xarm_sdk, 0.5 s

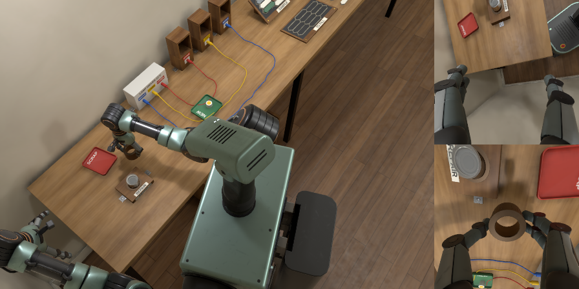R 582 -322 90, 0 -1 -100, 98 -20 0, 49, tips 0 -33 145, 12 33 147, -12 33 147. L 615 99 252, 3 -43 -90, -77 57 -30, 126, tips 0 75 145, 12 -74 147, -12 -74 147. Base. Camera -25 295 1368, 19 -49 -85, -96 -28 -5
right.set_servo_cartesian([581.9, -321.6, 90.4, -179.9, 0.3, 78.7])
right.set_gripper_position(332)
right.move_thumb(0.0, -33.4, 145.2)
right.move_index(11.5, 33.1, 146.6)
right.move_middle(-11.5, 32.9, 146.9)
left.set_servo_cartesian([615.4, 98.6, 252.3, -161.7, -18.3, -132.6])
left.set_gripper_position(850)
left.move_thumb(0.0, 75.2, 145.4)
left.move_index(11.5, -74.1, 146.5)
left.move_middle(-11.5, -74.1, 146.5)
base.move(0.0, 0.0, 0.0)

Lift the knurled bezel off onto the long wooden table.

right.set_servo_cartesian([591.8, -345.2, 40.5, -180.3, 0.3, 68.9])
right.set_gripper_position(235)
right.move_thumb(0.0, -9.8, 138.3)
right.move_index(11.5, 14.6, 142.4)
right.move_middle(-11.5, 13.8, 142.4)
left.set_servo_cartesian([615.2, 98.6, 252.4, -161.6, -18.3, -132.7])
